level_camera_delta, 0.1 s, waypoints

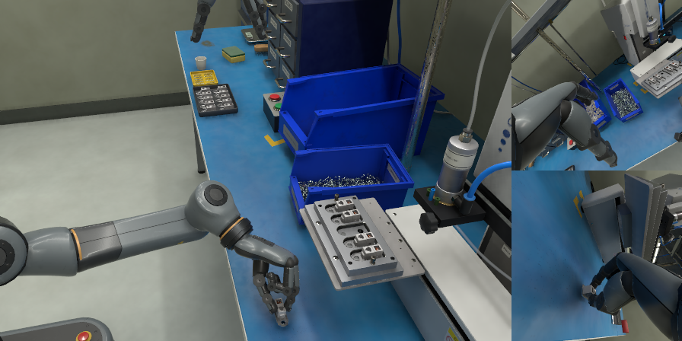R 43 658 492, 13 78 -62, 98 -20 -5, 2, tips 15 32 123, 24 56 125, 6 44 68, -13 40 60. L -50 269 789, 0 100 0, -98 0 -22, 96, tips 17 13 122, 29 -106 123, 6 -107 125, -18 -107 121. Camera 692, 0 59 81, 100 0 0

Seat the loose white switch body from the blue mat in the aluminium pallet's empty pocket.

R497506501498544501498t505515495i499486494m500500496r500501498 L501500500
